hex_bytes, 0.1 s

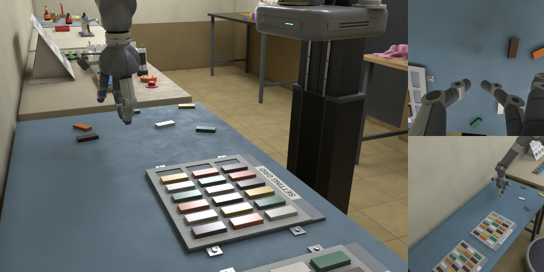R -207 320 973, 0 100 1, -46 -1 89, 21, tips 0 -23 176, 30 122 159, 0 21 178, -30 125 157. Base. Camera 419, 0 37 93, 100 0 0

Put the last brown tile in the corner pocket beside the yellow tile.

8988E38297FC80C7D4DC4800800800800800800800800800800800800800800800
